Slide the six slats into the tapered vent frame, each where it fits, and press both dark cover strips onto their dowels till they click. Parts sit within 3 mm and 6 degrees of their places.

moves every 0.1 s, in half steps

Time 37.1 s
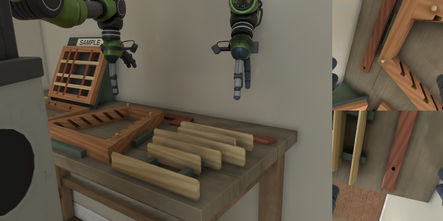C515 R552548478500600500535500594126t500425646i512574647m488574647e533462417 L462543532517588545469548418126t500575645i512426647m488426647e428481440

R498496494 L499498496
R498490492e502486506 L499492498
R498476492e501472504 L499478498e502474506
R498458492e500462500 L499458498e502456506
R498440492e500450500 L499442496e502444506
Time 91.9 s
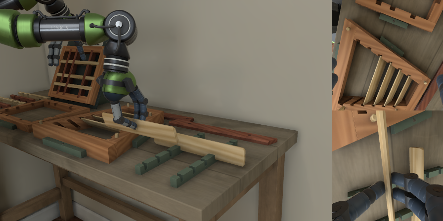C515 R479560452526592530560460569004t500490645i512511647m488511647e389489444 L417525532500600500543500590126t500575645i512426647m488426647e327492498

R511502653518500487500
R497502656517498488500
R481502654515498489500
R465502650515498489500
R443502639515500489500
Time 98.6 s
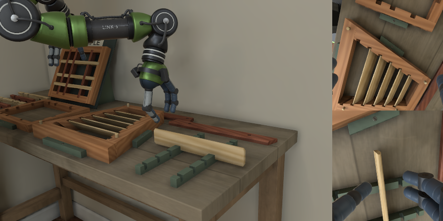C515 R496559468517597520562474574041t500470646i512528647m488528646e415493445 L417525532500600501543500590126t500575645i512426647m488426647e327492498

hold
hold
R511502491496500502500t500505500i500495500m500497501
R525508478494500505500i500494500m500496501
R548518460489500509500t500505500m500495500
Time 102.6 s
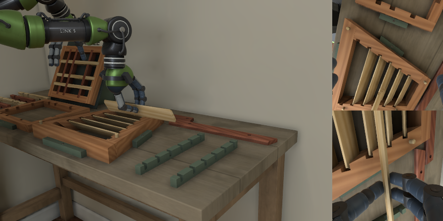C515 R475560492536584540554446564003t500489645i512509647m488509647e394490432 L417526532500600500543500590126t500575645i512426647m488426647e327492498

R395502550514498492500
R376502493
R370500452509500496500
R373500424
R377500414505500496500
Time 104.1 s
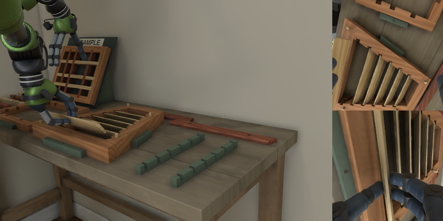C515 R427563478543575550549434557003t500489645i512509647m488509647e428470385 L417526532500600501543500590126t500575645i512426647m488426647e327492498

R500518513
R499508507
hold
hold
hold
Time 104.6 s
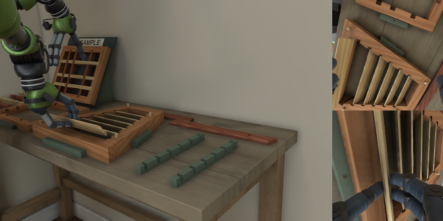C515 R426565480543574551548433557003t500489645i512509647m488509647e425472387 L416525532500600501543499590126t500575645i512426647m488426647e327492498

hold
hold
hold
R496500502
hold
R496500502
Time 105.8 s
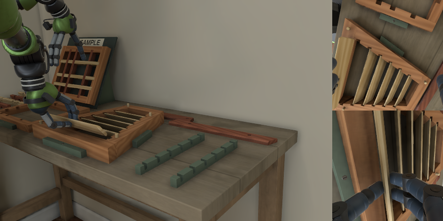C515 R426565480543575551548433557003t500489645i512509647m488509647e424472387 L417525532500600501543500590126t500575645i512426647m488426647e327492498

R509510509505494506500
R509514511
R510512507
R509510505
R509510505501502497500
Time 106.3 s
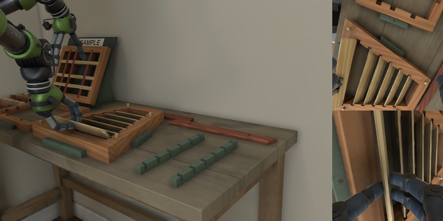C515 R428567482539575554549433557003t500489645i512509647m488509647e411472387 L416525532500600501543500590126t500575645i512426647m488426647e327492498

R506510508497504497500
R505514511485504505500
R505514511475504513500
R502510510476502515500
hold
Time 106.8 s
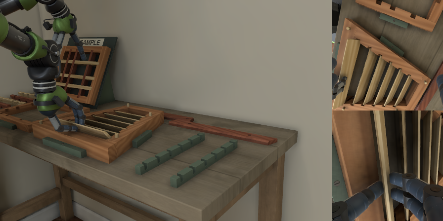C515 R430570484538580546552441561004t500488645i512509647m488509646e405476393 L417525532500600501543500590126t500575645i512426647m488426647e327492498

hold
R499500498497500503500
hold
R499500498
hold
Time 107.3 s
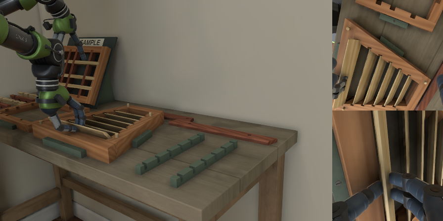C515 R430570484535583544554444563004t500488645i512509647m488509646e403477395 L417525532500600500543500590126t500575645i512426647m488426647e327492498

Rt500512495i500489495m500491496
Rt500504499i500496499m500497499
Rt500499500i500501500m500501500
Rt500498500i500502500m500502500
R500500500t500496500i500503500m500503500
Rt500495500i500504500m500503500
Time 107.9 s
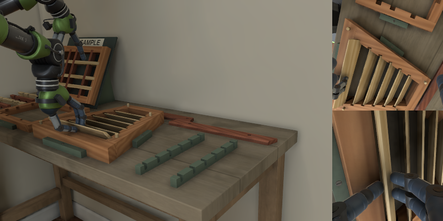C515 R430570484535583543554444563008t500487645i512512647m488512647e403477395 L417525532500600500543500590126t500575645i512426647m488426647e327492498

Rt500485500i500514499m500513500
Rt500474500i500520499m500520500
Rt500462499i500525500m500526500
Rt500453497i500525500m500526500
Rt500452497
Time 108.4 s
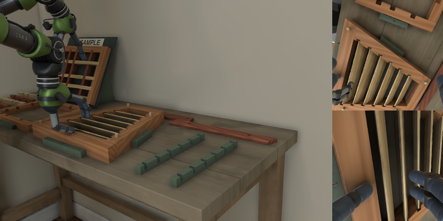C515 R430569485535582544554443563053t500470642i512540647m488541647e402477395 L417525532500600500543500590126t500575645i512426647m488426647e327492498

Rt500454497
Rt500456497
Rt500455497
Rt500454496
Rt500453495
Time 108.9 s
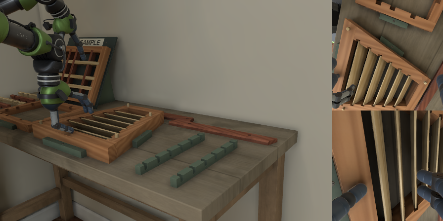C515 R431568486535583544554444563065t500464643i512546647m488547647e402477395 L417526532500600500543500590126t500575645i512426647m488426647e327492498

hold
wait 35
R494524487
R493522485
R492518484
R487506477
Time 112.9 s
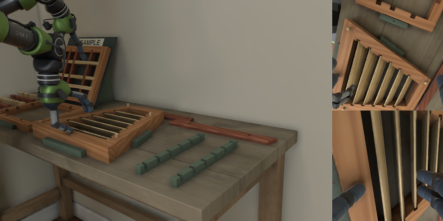C515 R430567486535583544554444563068t500462644i512546647m488547647e402478395 L417525532500600500543500590126t500575645i512426647m488426647e327492498

R480492472
R474470463
R474452462
R479436474t500506502
R484440479t500526506
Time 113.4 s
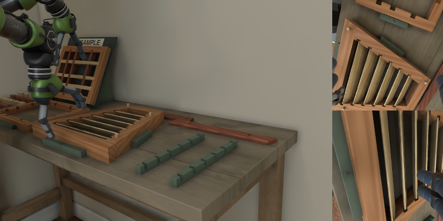C515 R426561480535583543554445563107t500423639i512546647m488547647e407473387 L417525532500600501543499590126t500575645i512426647m488426647e327492498

R488460488t500528506
Rt500518503
R495492498t500508501
hold
hold
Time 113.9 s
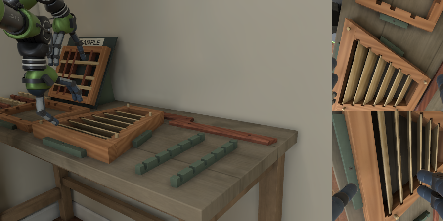C515 R425556478535583543554444563079t500451646i512546647m488547647e410471384 L417525532500600500543500590126t500575645i512426647m488426647e327492498

Rt500501500
hold
hold
hold
R500502500
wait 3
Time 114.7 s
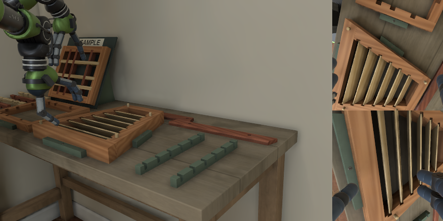C515 R425556478535583543554444563078t500452646i512546647m488547647e410471384 L417525532500600501543500590126t500575645i512426647m488426647e327492498

hold
B501499497
B503496487
B507490472
B511485457
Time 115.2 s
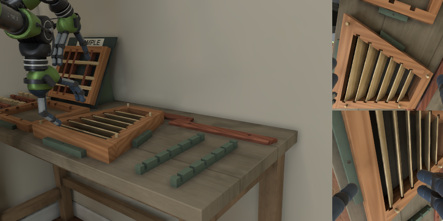C515 R428556476537583542556444561078t500452646i512546647m488547647e409471383 L421525530500600500547499588126t500575645i512426647m488426647e331492500

R504502500500500500500 B514481445
B516477435
B518474428
B519473424
B519474424
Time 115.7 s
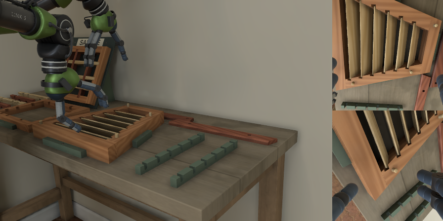C515 R449556457547583531570444544078t500452646i512546647m488547647e407471373 L456526511500600500568500573126t500575645i512426647m488426647e357492505

B517475428
B516477434
B514480443
B511484455
R496498502 B508489469
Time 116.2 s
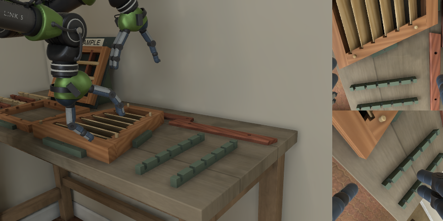C515 R460556440552583521578444530078t500452646i512546647m488547647e401471365 L478526491500600501581500558126t500575645i512426647m488426647e383492505

B504495484
hold
hold
hold
hold
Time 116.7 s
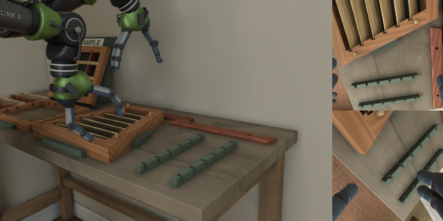C515 R460556438552583520578444528078t500452646i512546647m488547647e401471364 L479525489500600500583499556126t500575645i512426647m488426647e386492504

hold
hold
hold
hold
hold
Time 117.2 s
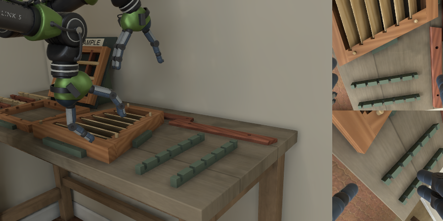C515 R461556438552583520578444528078t500452646i512546647m488547647e401471364 L480525488500600500583500556126t500575645i512426647m488426647e386492504

Lt500498500i500503500m500503500
Lt500492500i500507501m500507501
Lt500491501i500523506m500523506
Lt500488501i500527505m500527505
Lt500486500i500527504m500527504
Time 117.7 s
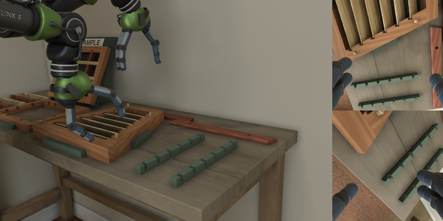C515 R461556438552583520578444528078t500452646i512546647m488547647e401471364 L480525488500600500583500556099t500564647i512448652m488448652e386492504

Lt500486500i500527501m500527501
Lt500489499i500527498m500527498
Li500523497m500523497
Li500517496m500517496
Li500510496m500510496
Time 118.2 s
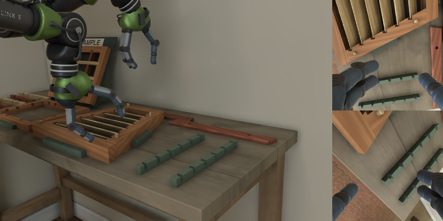C515 R460556438552583520578444528078t500452646i512546647m488547647e401471364 L480525488500600500583500556054t500551646i512480650m488480650e386492504

hold
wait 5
L500500503
hold
hold
hold
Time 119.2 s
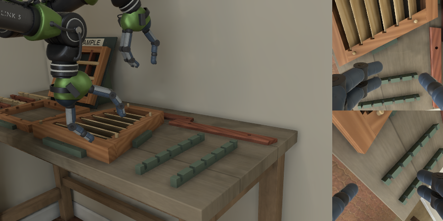C515 R460556438552583520578444528078t500452646i512546647m488547647e401471364 L480525488500600500583500556048t500550646i512485647m488485647e386492504

hold
Ri500489500m500488500
Ri500490501m500490501
Ri500491501m500490501
Ri500492501m500491501
Ri500491500m500491500
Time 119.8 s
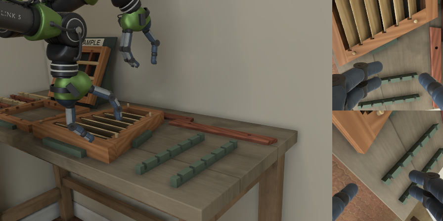C515 R460556438552583520578444528066t500452646i512535648m488534648e401471364 L480526488500600500583500556048t500550646i512485647m488485647e386492504

Ri500491500m500491500
Ri500491500m500491500
Ri500491500m500491500
Ri500491499m500491499
Ri500492499m500493499
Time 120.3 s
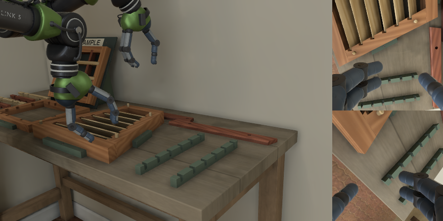C515 R460556438552583520578444528053t500452646i512522647m488522647e401471364 L480526488500600500583500556048t500550646i512485647m488485647e386492504

Rm500495499
hold
hold
R511502508501512498500 L503506517
R527504517505526496500 L506516536502498501500
R551510531509548494500 L513530568500496503500
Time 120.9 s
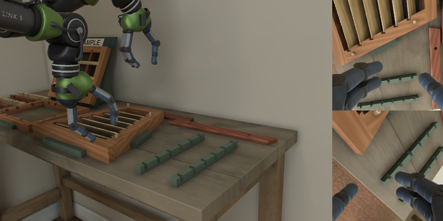C515 R461556438553583519579444525049t500452646i512518647m488518647e401472365 L480526489500600500583499556048t500550646i512485647m488485647e386492504

R569514541512566494500 L515542594500494503500
R582516551516580494500 L515550614500494503500
R587516554518586495500 L512556626500494503500
R590516553520590497500 L505558631500492503500
R588516555521590498500 L499558634500490503500
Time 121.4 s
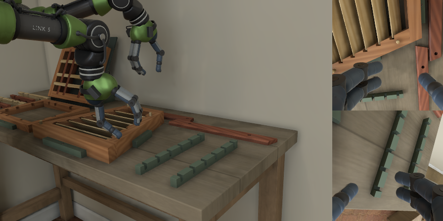C515 R477559447560580497577441478049t500452646i512518647m488518647e406481379 L483536511497600500580502559048t500550646i512485647m488485647e385492507

R587516554523590499500 L490558632502490501500
R586516556524590500500 L483558632500490500500
R584516557527590504500 L475558629500490500500
R582514561528590505500 L468558629500488500500
R581514565530588506500 L460558626500488500500
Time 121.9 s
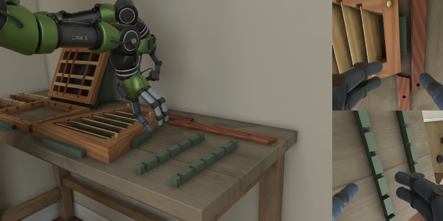C515 R494563457550583475549449429049t500452646i512518647m488518647e417489396 L480547536496600499576503565048t500550646i512485647m488485647e384492510

R582514568530588506500 L454558624501486498500
R584514569532586510500 L446558621500486497500
R586514573534586511500 L441558618501484496500
R588514577535586513500 L436556611501484496500
R590514581538586512500 L434552603502486497500
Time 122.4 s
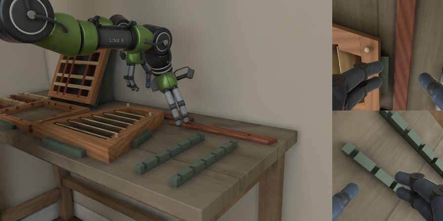C515 R510566471528591470502468405049t500452646i512518647m488518647e432493413 L471558559498600498570503572048t500550646i512485647m488485647e382492511

R593514583540584513500 L441544583502488497500
R598514584541582514500 L453534563501490498500
R599514582541578514500 L469520537
R598512579541574514500
R585510567536562511500
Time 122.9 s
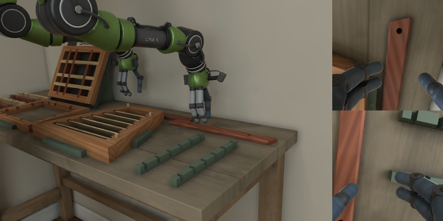C515 R527570487505599486453490412049t500452646i512518647m488518647e451490428 L462565571499600498565502576048t500550646i512485647m488485647e381492512

R566506552530548509500
R541504532519530504500
hold
R507500505504506501500
hold
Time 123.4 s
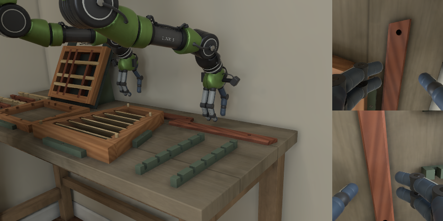C515 R536571495499600499435498424049t500452646i512518647m488518647e459487433 L462565572499600498565502576048t500550646i512485647m488485647e380492512

hold
R498498499 L498500499
hold
hold
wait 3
R498516499 L498520496
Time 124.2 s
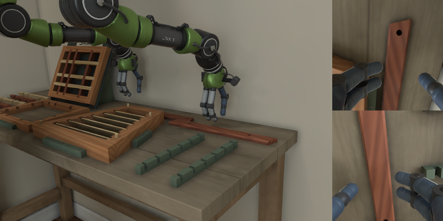C515 R536571495499600499435498424049t500452646i512518647m488518647e459487433 L462565572499600499565502576048t500550646i512485647m488485647e380492512

R498532499 L498542496501500498500
R498550499 L498568496
R498558499 L497580498
R498558499 L497578498
R498548499501500498500 L501568498
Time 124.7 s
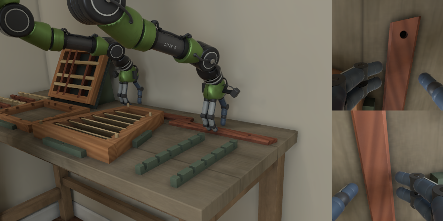C515 R536581495499600499435498424049t500452646i512518647m488518647e463486436 L462578571499600499565501576048t500550646i512485647m488485647e383492513

R500532497 L516546499
L532524496
L546508486
L554502472
L562498468
